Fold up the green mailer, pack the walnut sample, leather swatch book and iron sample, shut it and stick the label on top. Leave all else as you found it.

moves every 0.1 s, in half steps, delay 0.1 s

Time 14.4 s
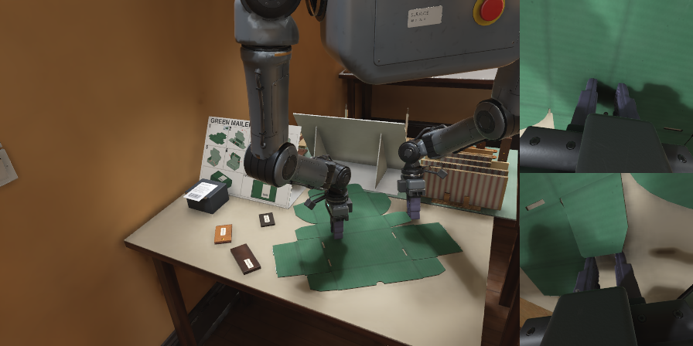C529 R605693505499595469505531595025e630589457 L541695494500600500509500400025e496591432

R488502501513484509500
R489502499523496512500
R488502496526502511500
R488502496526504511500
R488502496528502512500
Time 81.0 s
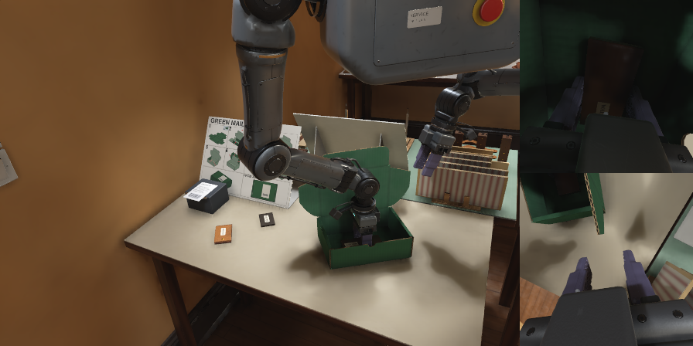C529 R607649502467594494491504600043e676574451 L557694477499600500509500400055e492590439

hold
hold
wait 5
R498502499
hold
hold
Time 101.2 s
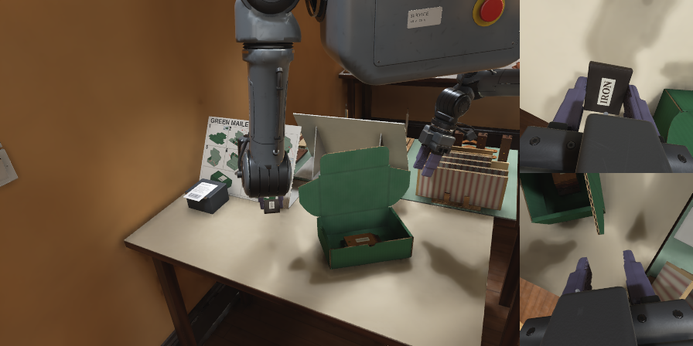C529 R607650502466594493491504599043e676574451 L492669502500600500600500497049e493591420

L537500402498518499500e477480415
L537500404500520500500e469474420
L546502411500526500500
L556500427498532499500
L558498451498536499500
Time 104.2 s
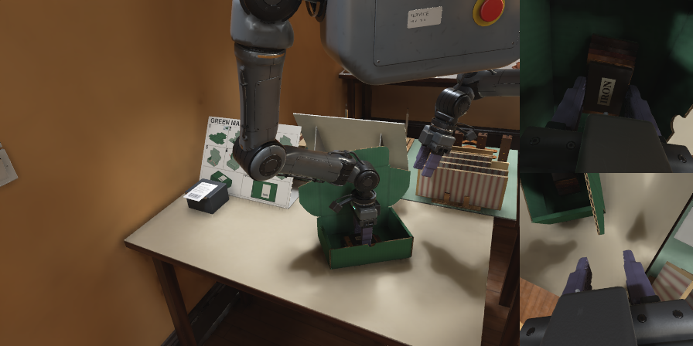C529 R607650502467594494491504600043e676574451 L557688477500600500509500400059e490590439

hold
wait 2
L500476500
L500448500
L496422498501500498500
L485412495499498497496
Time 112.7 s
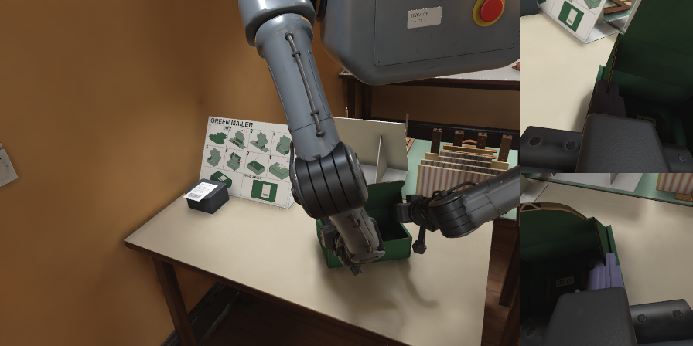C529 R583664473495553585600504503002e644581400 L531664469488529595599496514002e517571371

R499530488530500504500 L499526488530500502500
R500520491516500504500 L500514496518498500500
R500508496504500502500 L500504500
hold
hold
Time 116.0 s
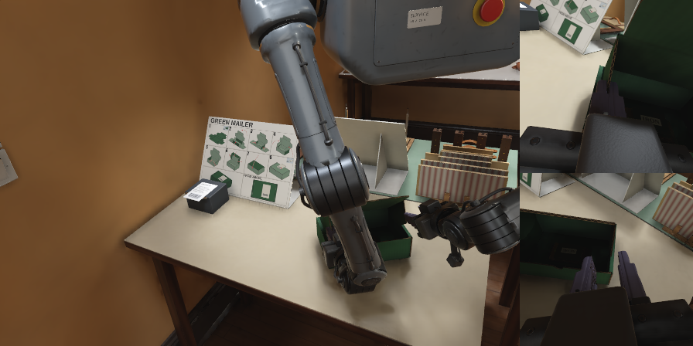C529 R583647450487546588590469529031e651572389 L531668467488513598599495513002e521578383

R486466502495480469505
R481472511495480469500
R479476516495480470500
R480476517495480470500e500500500
R480476517497478470504e496500498
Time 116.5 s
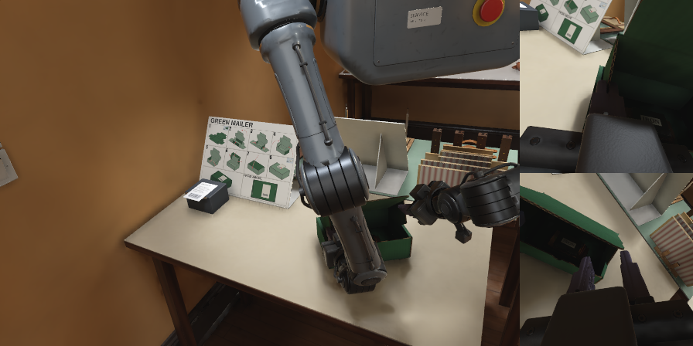C529 R578640452486554583572449546036e655572391 L531668467488513598599495513002e521578383

R479476516497478470500
R478476518495480469503
R479480519495480469500
R481482520495480469500e479502489
R484488523495480469500e474500485
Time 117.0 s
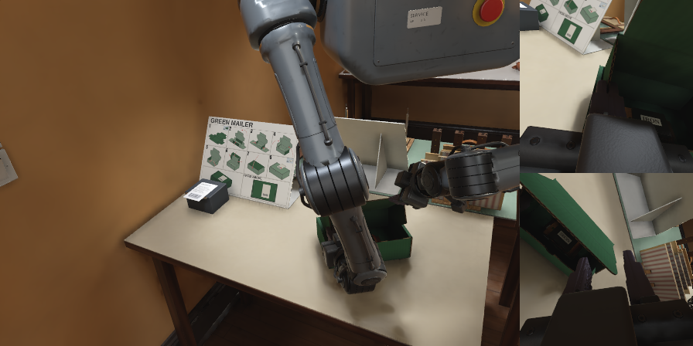C529 R572634457487561578543433560043e652573391 L531668467488513598599495513002e521578383

R486494524495480470505e473506496
R488500528495480470500
R489504530495480469500
R489508530495478469500e467512504
R490510529495478469500
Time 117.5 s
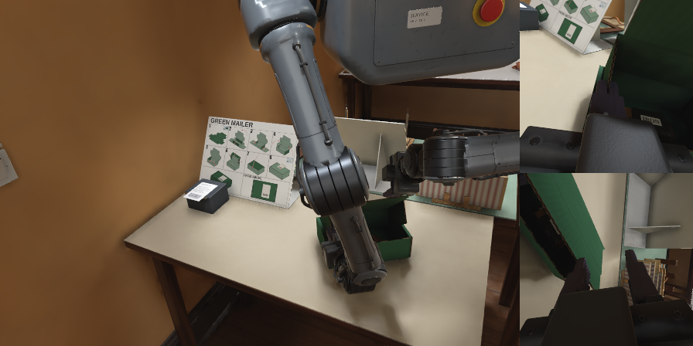C529 R569633464491568573510428569048e644575391 L531668467488513598599495513002e521578383

R494516513497486479500
R498526490500494491503
R503536477499498497500
R504540479
R502542487500500500503 L499498502
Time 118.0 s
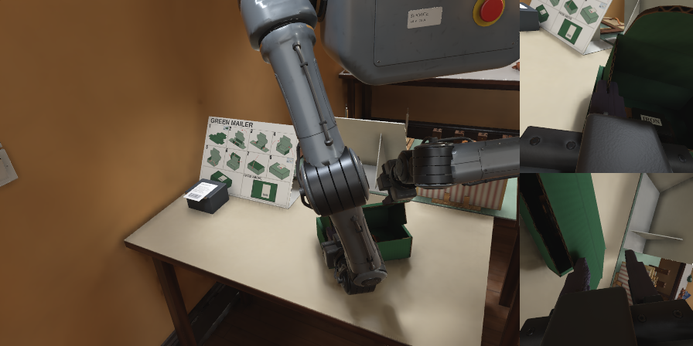C529 R568640464494570571494429570050e640577391 L532669466488512598599495513002e521579383

R500546496
R499546506
R499542515500500500503
R498534517489502499500
R493526514476502499508
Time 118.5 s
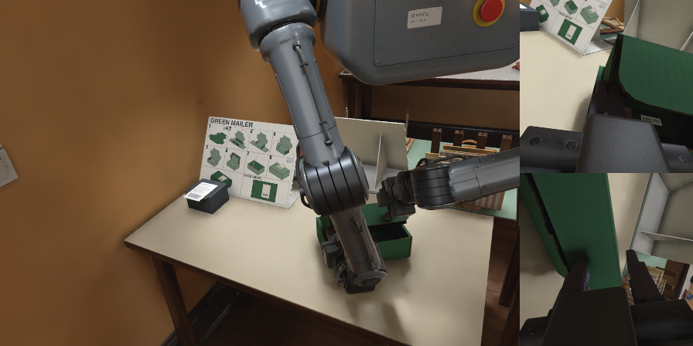C529 R568651464494571570493430571050e639579393 L531669467488513598599495513002e521579383

R491520509467500499500
R488518505465500498504
R488516505465500498500
R487516507465500498504
R487516507463500497500
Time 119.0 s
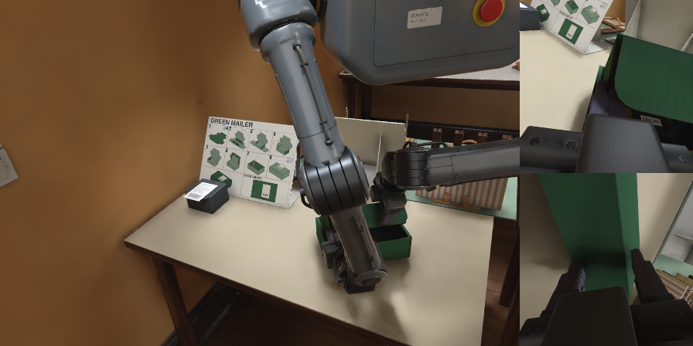C529 R566656466497590544492455589065e632581396 L531669467487513598599494513002e521579383

R488516505465500498500
R491510504475502501500
R495508502488500501500
R497508501496500500500
hold
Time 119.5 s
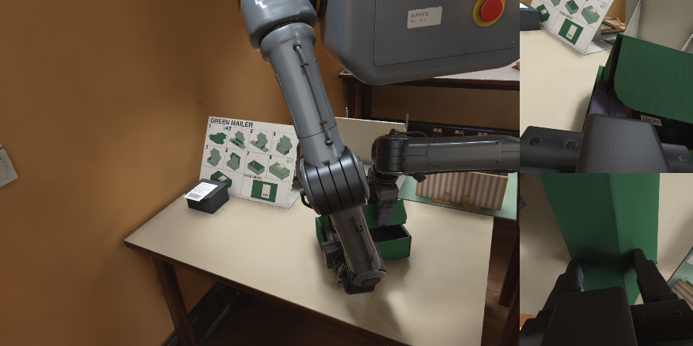C529 R564658467498597524492476597067e623584401 L531669467487513598599494514002e521579383

L503496499500500500520
hold
hold
hold
hold
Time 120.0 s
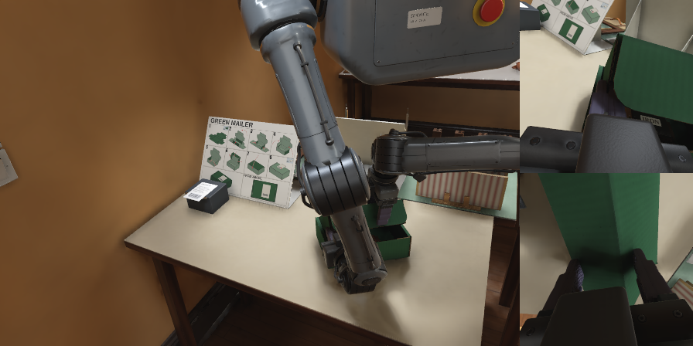C529 R564658467498597524492476597066e623584401 L531669467487513598599494514003e521579383

hold
hold
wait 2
L502498487
L503496468500500500504
L493492452496500500500
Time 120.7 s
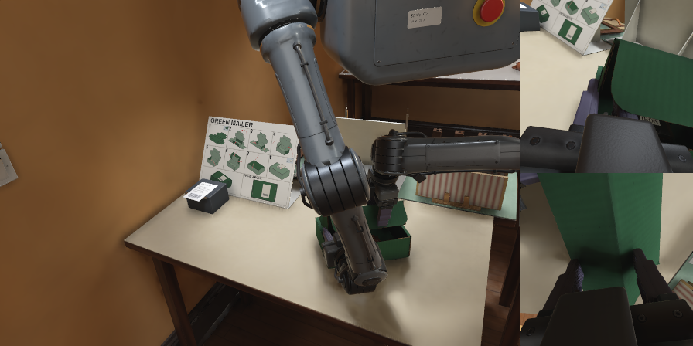C529 R564658467498597523492477597067e622584401 L532668466487512598599494513022e521578383

L472488444487502500511e467468441
L448482456477502497500e443458427
L428482478468502497518
L433484505465502498500
L446488522465502498507
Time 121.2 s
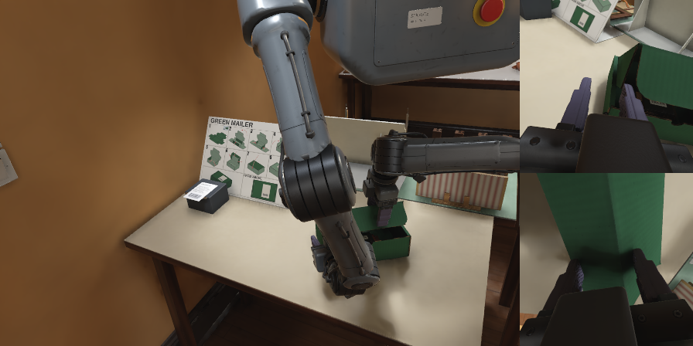C529 R564659467498597523492477597066e622584401 L522665455489529595599496513040e511569367

L463490538464502496500
L476490548464502496507
L487492558463502497500
L494494562465502498507
L495494564465502498500
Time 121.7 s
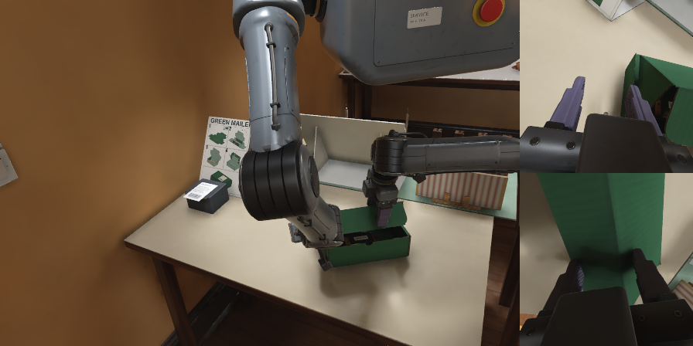C529 R564659467498597523492477597066e622584401 L512662466492560580599497512054e499564362

L494494562463502497507
L496492563463502497500
L497492561463502497507
L501494561463500497500
L511496559462500496506
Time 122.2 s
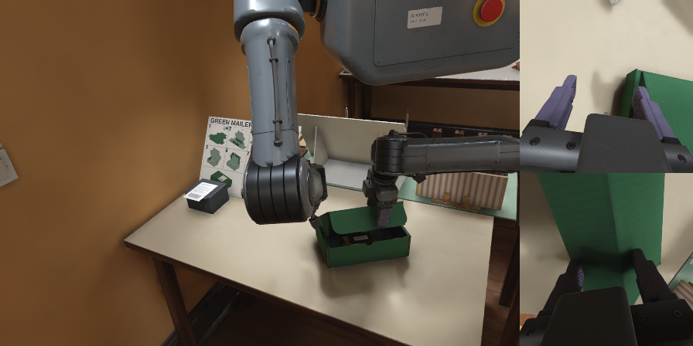C529 R564659467498597523492477597066e622584401 L511660483495583555599499511075e499574373

L531500555462502496500
L551506550463502497506
L572514545465502498500
L585518540468502497506
L588524535470502498500
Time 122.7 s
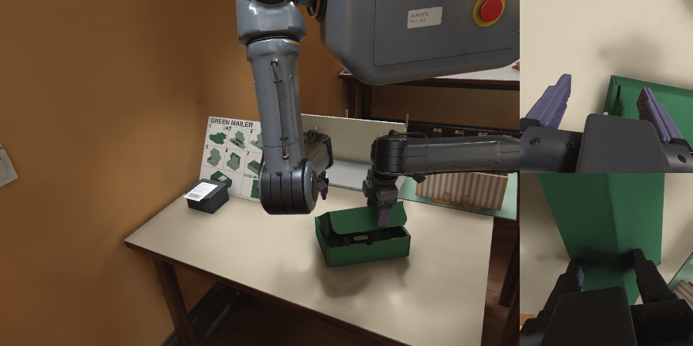C529 R564659467498597523492477597066e622584401 L524661499498598521600500510093e504590407

L589528533470502498500
L572542527477500497500
L543564517486500497500
L520576501
L506574492
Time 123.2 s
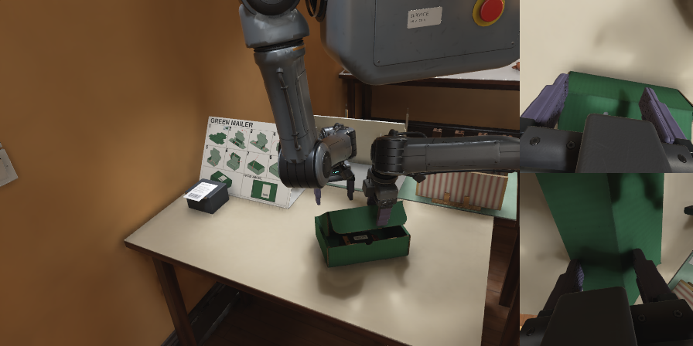C529 R564658467498597523492477597066e622584401 L542674506500600500600500509093e517591427

L502554483500500500500
L501524476
L501504476
L499500479
L500500487
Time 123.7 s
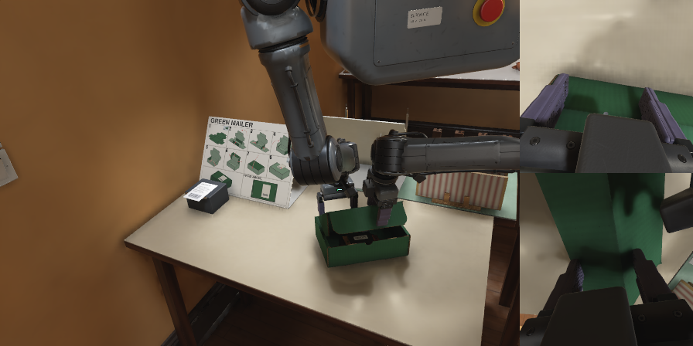C529 R564659467498597523492477597066e622584401 L543683501500600500600500509093e519591425

hold
hold
hold
R496504504509500500493
R491510509518500500485
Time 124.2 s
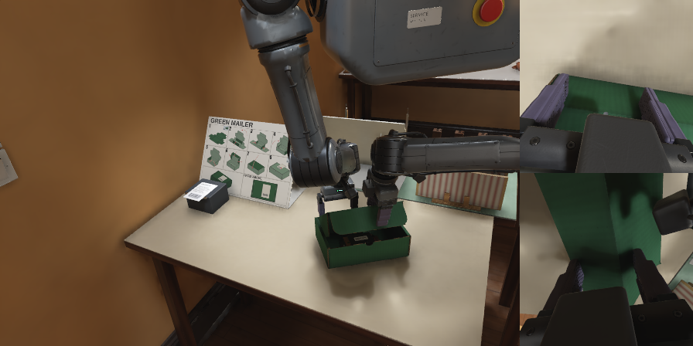C529 R564659467498597523492477597066e622584401 L543683501500600501600500510093e519591423

R492514507523500503500
R496514504528500503480
R499512502530500504500
R499512502530500504484
R499514497530500502500
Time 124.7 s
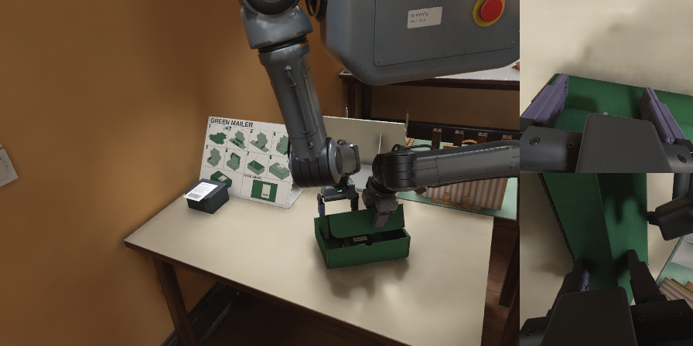C529 R562662469496589546492454589044e628583399 L543683500500600500600500509093e519591423

R499514497530500502497
R501518498530500504500 L499500497
R499520497528500503500
R499516497521500502500
R499514497513500502497
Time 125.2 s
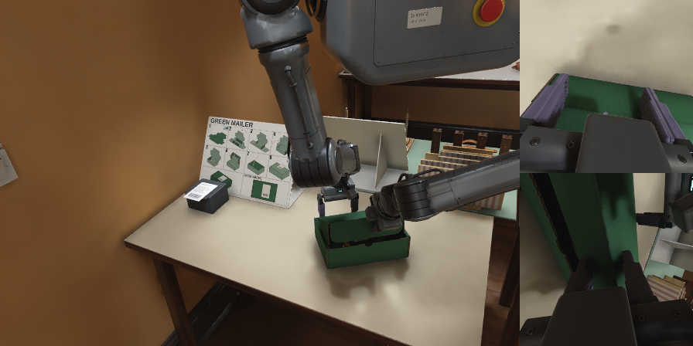C529 R562666467494575566494434574041e629583398 L543683500500600500600500509093e519591423

R500516496504500500509
R501518494494500499511
R501518489480500499500
R501518485470500498500
R502516483463500497500
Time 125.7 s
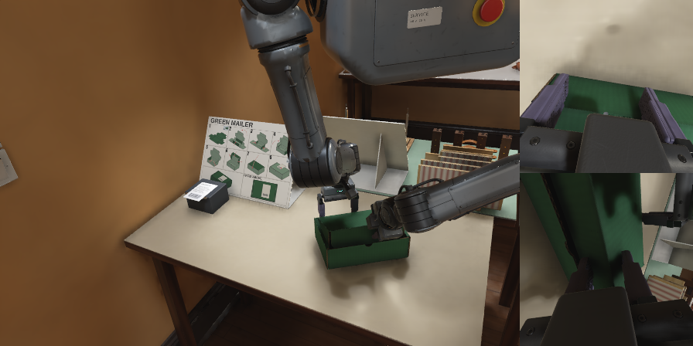C529 R563670465494575566494434575042e628583398 L543683500500600500600500509093e519591423

R503516481462500496500
R503516477462500496500
R504516475463500497500
R501518480463500497500
R501518485463500497500
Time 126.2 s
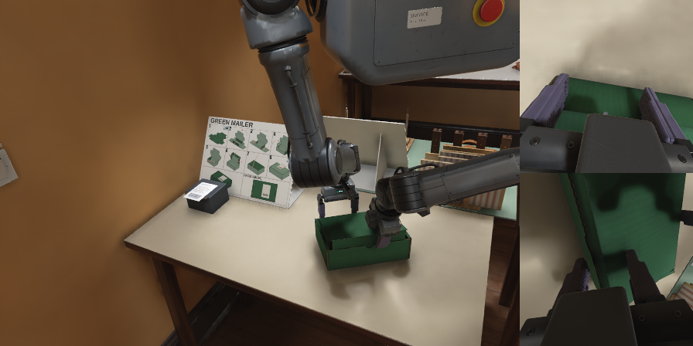C529 R563674460497593537492463593051e627583399 L543683499500600500600500509093e519591423

R501514489466500496500
R500510491468500497500
R500510496474500498500
R499508497483500498500
R499504497491500500500
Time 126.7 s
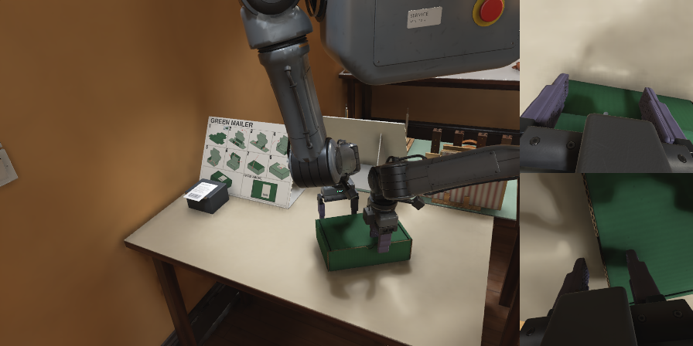C529 R563677458499600507491493599051e622585403 L543683500500600500600500509093e519591423

R500502500
hold
hold
R500482500 L499480502
R501460498500502500497 L499456506
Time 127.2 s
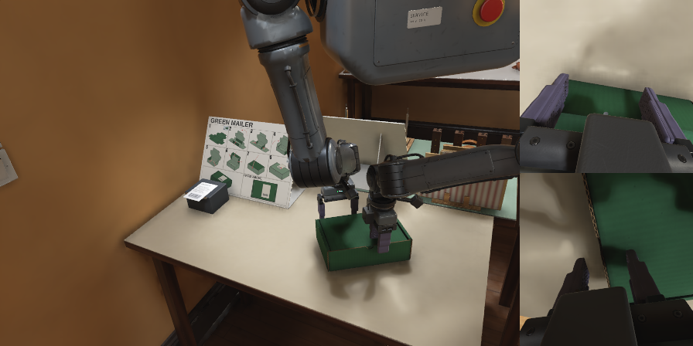C529 R563678458499600503491497600050e621585404 L543683500500600500600500509093e519591423

R505454498500516500500 L496438507504498497500
R509462496500530500500 L491430504505494494494
R512472490500536500500 L479450496513486488500
R511484492500534500500 L472476493517482484500
R508494493500522500500 L479492492512488490500e512490453
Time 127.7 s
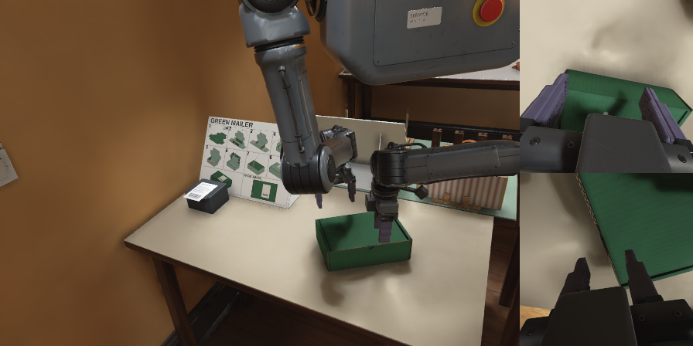C529 R565667456500600504514496599047e623584402 L540668500507599508598492516093e518590411

R503498499 Le479500485
Le467506499
R499500502500500500497 L499500502501498498494e470504498
R504498496498512499497 L489500495506492492500e494494472
R510494494498528499500 L476498490514484485500e532482444
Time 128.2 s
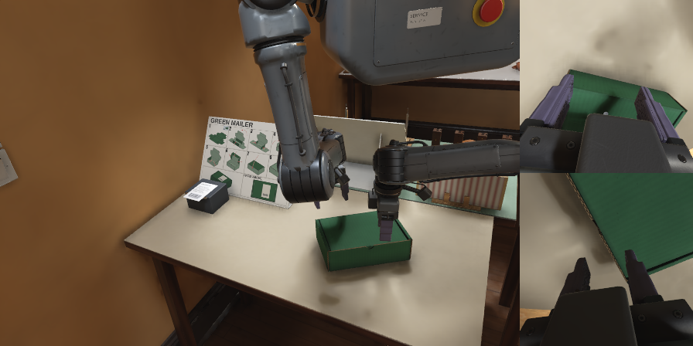C529 R566667456500600504520496598047e622584401 L538667500509599512597489519081e512590409

R508494493500522500500 L479498489513486488500e523486453
L489500495e484498483
R501500503500502500500 L496500504503500499500e462504501
L498500504501500498494e458504504
R502498496500510500500 L491498496505494494500e482498487
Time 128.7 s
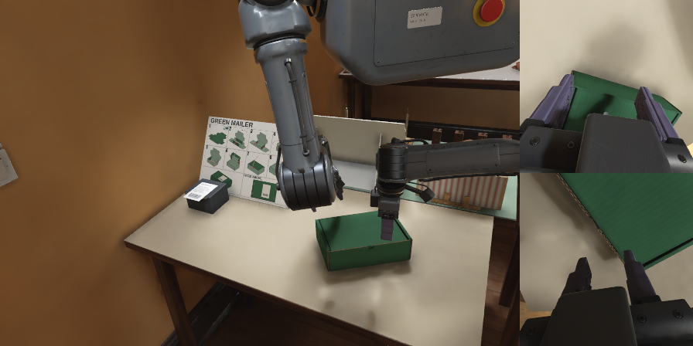C529 R568666455500600503534497594044e621583399 L534667499515597521594480526081e511588402

R508496493500526500500 L478496491513484487488e521486459
R512494490500534500497 L469496487521480481500
R513492491500536500500 L464496487521478479482
R513492493500538500500 L461494489521478481500
R513494493500538500500 L462494488522478482476
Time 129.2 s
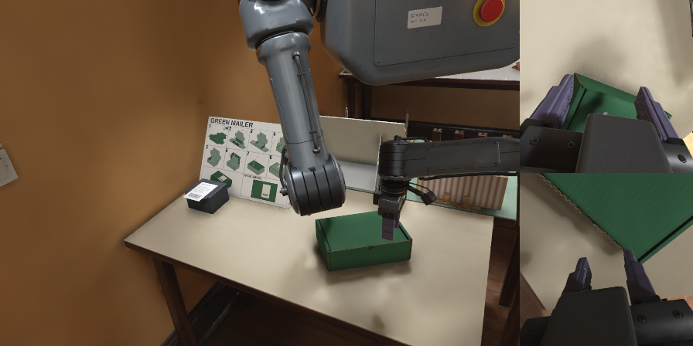C529 R570664453501600503555497584044e618580394 L528666496523591536586464535081e515585393

R513494491500536500500 L463494488523478480500
R513492491500536500496 L463494488521478479489
R512492495500538500500e496490485 L462492490521478479500
R513494493500538500500e504492488 L461492489521478481494
R513494491500536500500e504492487 L462492488521478481500
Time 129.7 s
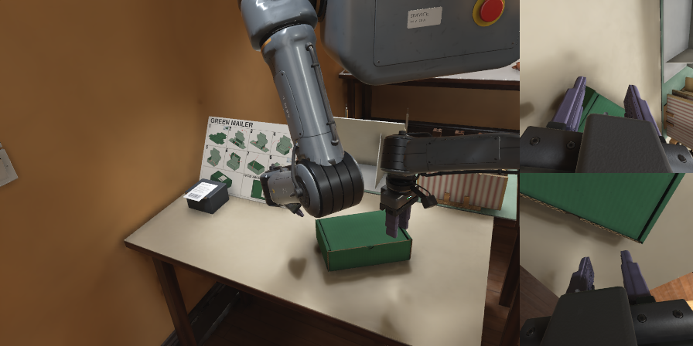C529 R573662451501600502581498559037e615576389 L517664493529576559569441542051e519580386

R513494491500536500497e504492487 L462492488523478480494
R513494491499536502500e504492488 L459494488523476480500
R513492493499536502500e504492488 L459492488521478481495
R513492493500536500500e504492488 L460490487521478481500
R511492492500538500497e504490488 L457492488521478481494
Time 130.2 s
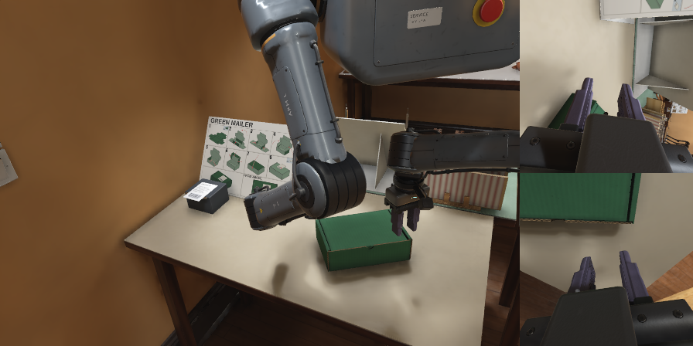C529 R577660449501600502596499527034e616574385 L506662490526556578547422541034e518579382

R512494490500538500500e502490487 L460492487521478479500
R511494492500536500500e496488485 L459492488523478480496
R513492493500536500500e504492488 L462494488520480483500
R513492493500536500496e514496494 L470494489515484487500
R513494491499536502500e508492488 L483496494508490493500
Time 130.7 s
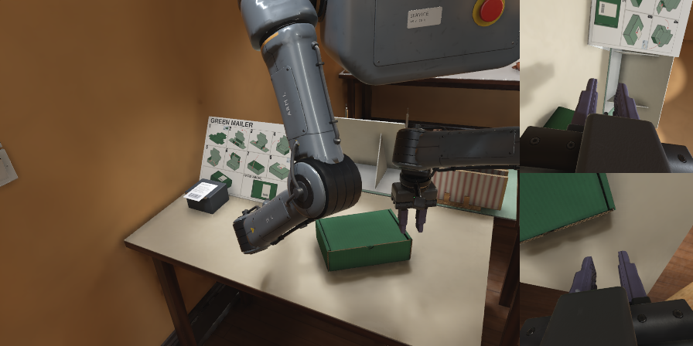C529 R581658446501600501599499487027e618571382 L494659486515534593522407530025e517580384

R513494491499538502500e493484483
R511492492500538500500
R511492492500536500497 L500500500500500500500
R513494493500536500500e504488488
R513494491500536500500e517496493
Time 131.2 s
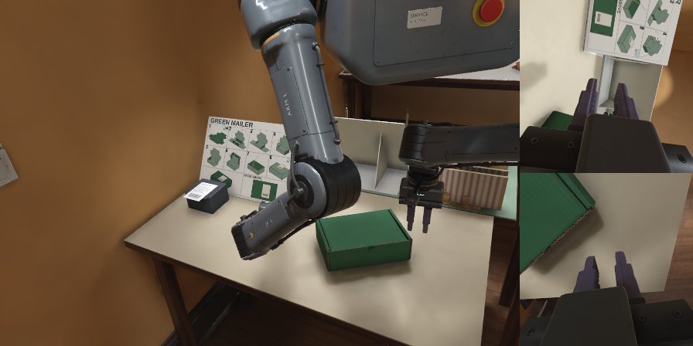C529 R584656444501600500588499453024e616567377 L492659485513531594519406528025e517580384

R513492493500536500500e508490488
R513492493500538500500e495484482
R511494492500534500500e488482483
R510496494500524500497
R504496497499516502500
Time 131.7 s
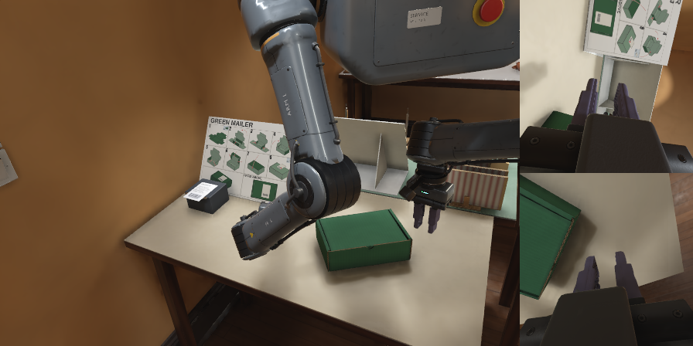C529 R587654442501600500568500427024e616563374 L492659485513531594519406528025e517580384

hold
R500500500
hold
hold
hold
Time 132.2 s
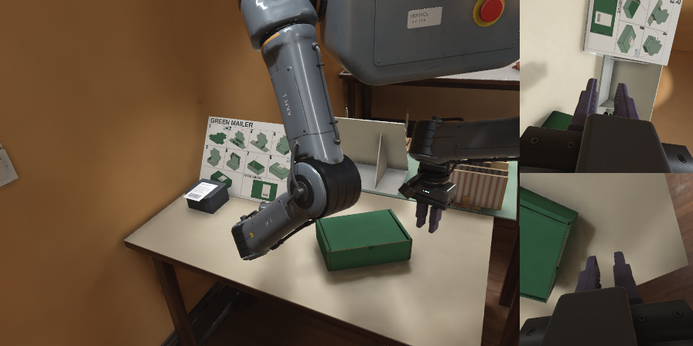C529 R588654442500600500564500423021e615563374 L492659485513531594519406528025e517580384

hold
Re518508504
Re530514508
hold
hold
hold
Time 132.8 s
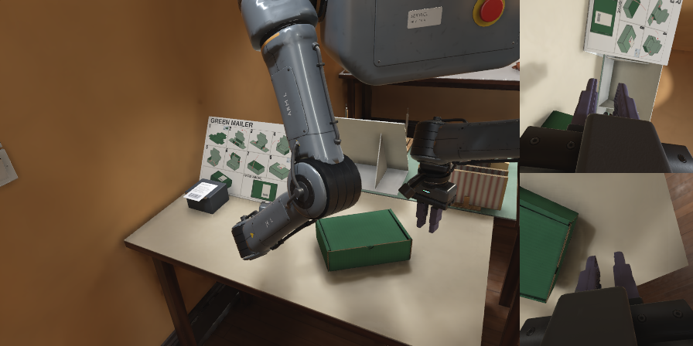C529 R588654442500600500564500423021e619565375 L492659485513531594519406528025e517580384

hold
hold
B503503500
B508510501
B515519503
B521528504
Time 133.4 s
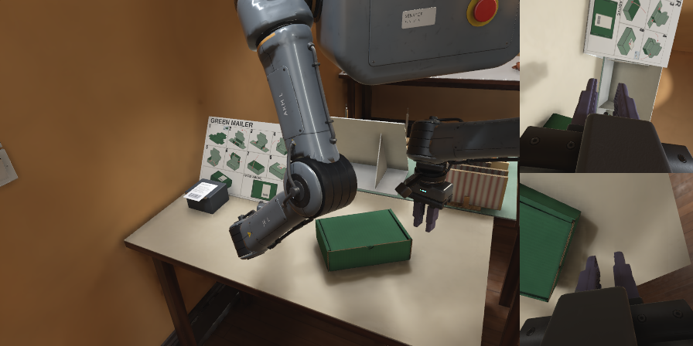C529 R585654443500600500565500424021e617564376 L490659487513531594519406529025e515580385

B527535505
B532540505
B536545506
B538549507
B540551507
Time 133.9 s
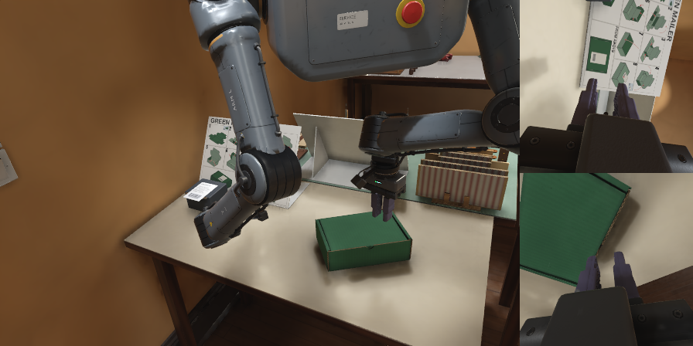C529 R561654459500600500566500425021e597564391 L465659500511531594519406529025e494580397

B540551507
B539550507
B537548506
L500500500 B534543506
B530538505
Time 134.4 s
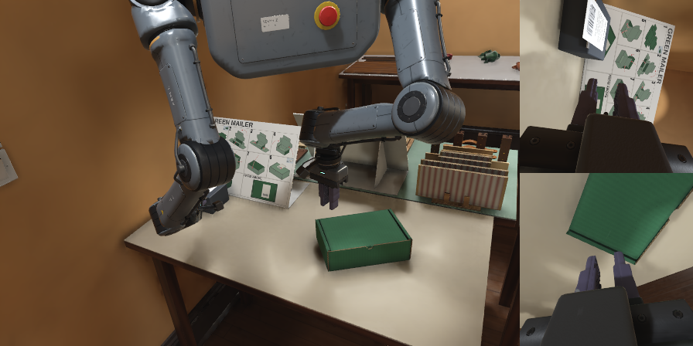C529 R530654477500600500568500427021e567564410 L432659516509531595518406529025e465580414

B525532504
B520525503
B514517503
B507508501
hold
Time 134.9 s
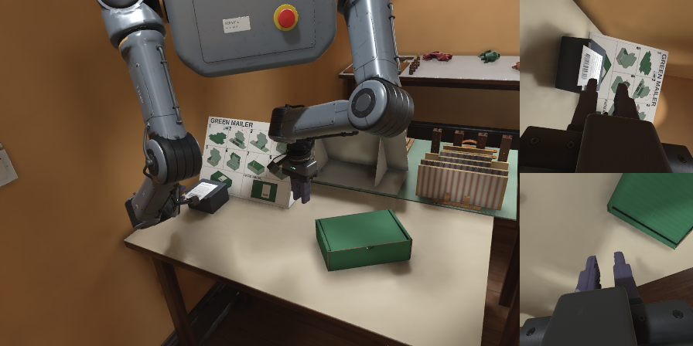C529 R514654487500600500569500428021e550565422 L416659525507531595518406529025e447580424

hold
hold
hold
hold
hold
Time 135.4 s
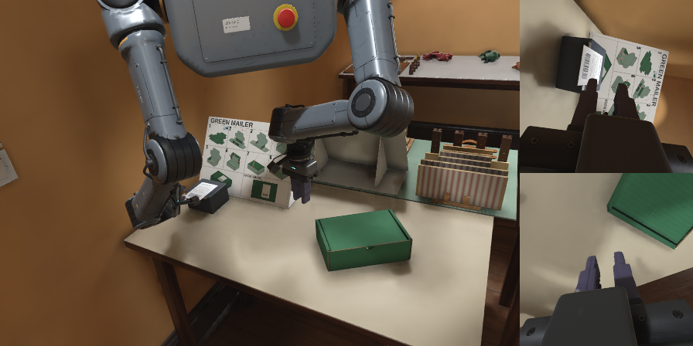C529 R514654487500600500569500428021e550565422 L416659524507531595518406530025e447580424

L503518508506500496500
L505538518513500491500
L504552529520500487500
L505560531522500487500e405538573
L506556537521500488500e402532590
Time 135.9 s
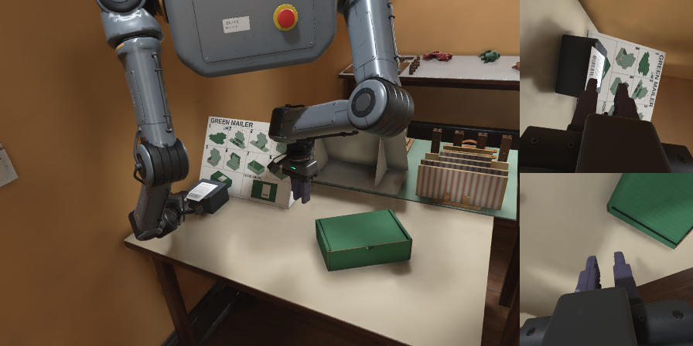C529 R514654487500600500569500428021e549564422 L417668529509519598510402518025e438585432

L505550540516498490500e418526611
L505532545510498494500e450516596
L504514547504500497497
L504506538
L505502531
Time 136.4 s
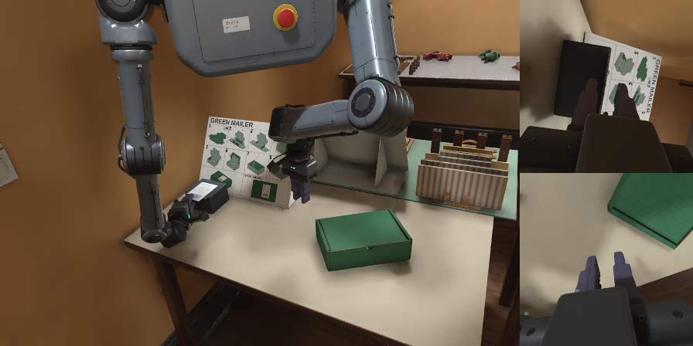C529 R514654487500600500569500428021e549564422 L418676542510507599504400506025e420591458

L504500520
hold
hold
hold
hold
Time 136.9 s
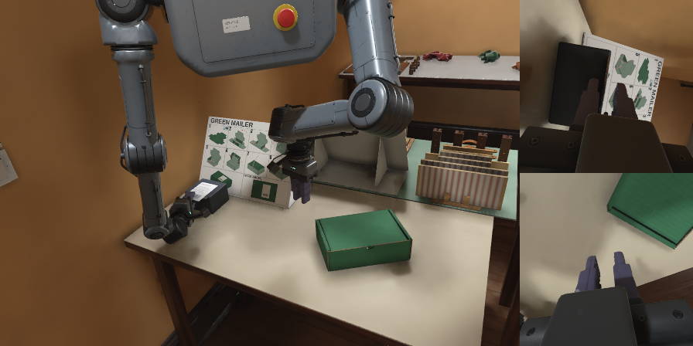C529 R514654487500600500569500428021e549564422 L419676544510507599504400507022e420591459

hold
L500502500498500499478
hold
hold
hold
hold
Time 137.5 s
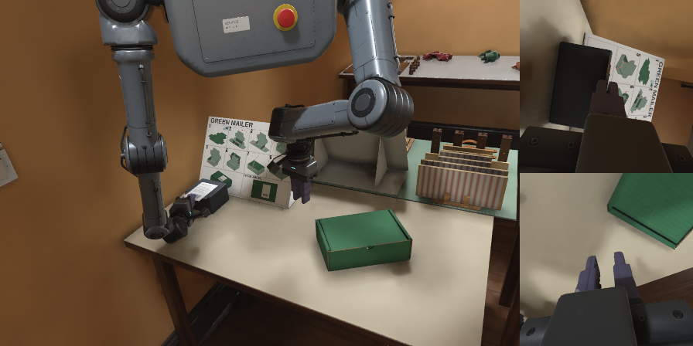C529 R514654487500600500569500428021e549565422 L419676544510507599504400507001e420591459

L500502500499500502500
hold
hold
hold
L499492497
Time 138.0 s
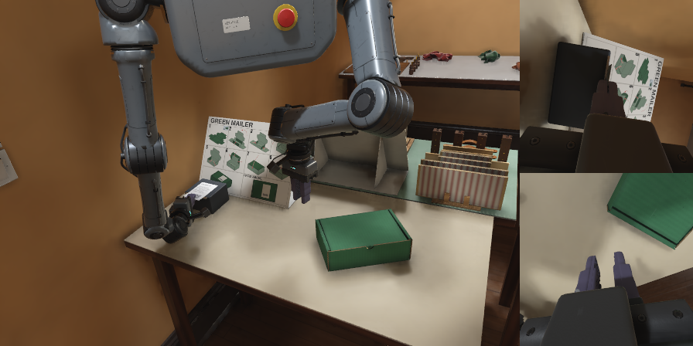C529 R514654487500600500569500428021e549565422 L419676544510507599504400507000e420591459

L498478495
L499460488
L500446482
L522450469500504500500
L552466454500506500500
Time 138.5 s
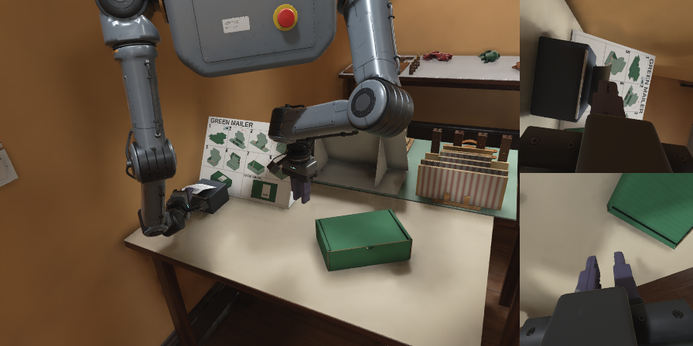C529 R514654487500600500569500428021e549565422 L419667541510508599505400508000e428590446

L572480444499508502500
L582488443499510502500
L582490443499510502500
L582490443499510502500
L583492441497510501500
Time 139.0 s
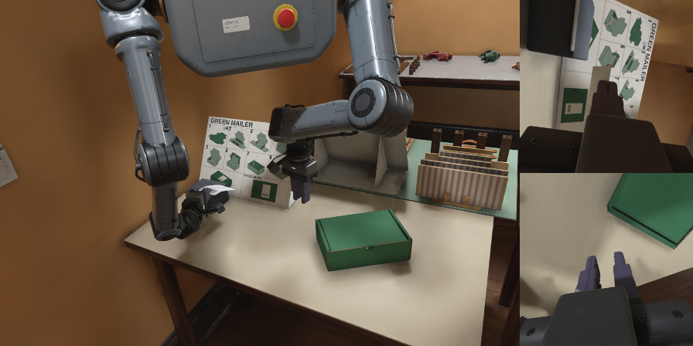C529 R514654487500600500569500428021e549565422 L440662526518510598507401509000e440584430

L583494441497510501500
L582492443499508502500
L582492443499508502500
L583494441497510501500
L582492443497510501500
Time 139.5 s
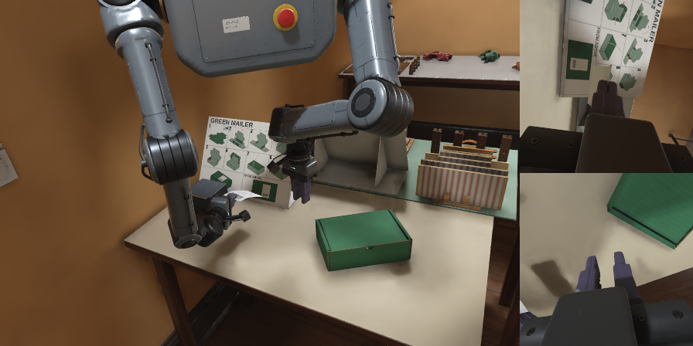C529 R514654487500600500569500428021e549565422 L463660510526513596509401511000e447577420

L582492443498510504500
L583492441498510504500
L571494448497510501500
L554496460498508499500
L531498478500504500500
